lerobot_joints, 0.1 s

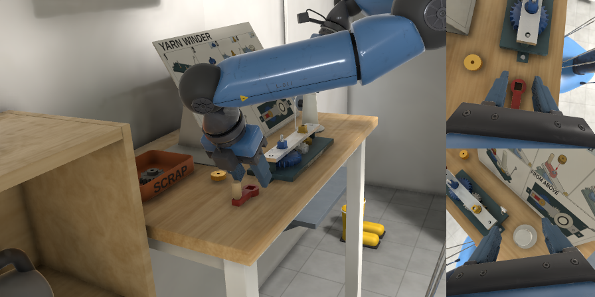R joints 2 -2 100 28 -79 123, 501 -127 122, 33 45 -83, 81 -59 1, 74. L joints 23 10 71 30 -94 65, 454 252 34, -1 -54 -84, -100 1 0, 44. Torso joints 817. Base. Camera 79 903 357, 52 -79 -33, -85 -53 -8
{"right_j1.pos": 2.0, "right_j2.pos": -1.5, "right_j3.pos": 100.0, "right_j4.pos": 28.1, "right_j5.pos": -78.9, "right_j6.pos": 123.1, "right_grip.pos": 79, "left_j1.pos": 22.7, "left_j2.pos": 10.1, "left_j3.pos": 70.5, "left_j4.pos": 29.9, "left_j5.pos": -94.4, "left_j6.pos": 65.4, "left_grip.pos": 47, "t1.pos": 816.9, "forward.pos": 0.0, "left.pos": 0.0, "turn_left.pos": 0.0}

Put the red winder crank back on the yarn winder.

{"right_j1.pos": 2.0, "right_j2.pos": -1.6, "right_j3.pos": 100.0, "right_j4.pos": 28.1, "right_j5.pos": -78.9, "right_j6.pos": 123.1, "right_grip.pos": 79, "left_j1.pos": 22.8, "left_j2.pos": 10.8, "left_j3.pos": 67.2, "left_j4.pos": 29.8, "left_j5.pos": -91.9, "left_j6.pos": 63.9, "left_grip.pos": 47, "t1.pos": 817.0, "forward.pos": 0.0, "left.pos": -0.1, "turn_left.pos": 0.0}
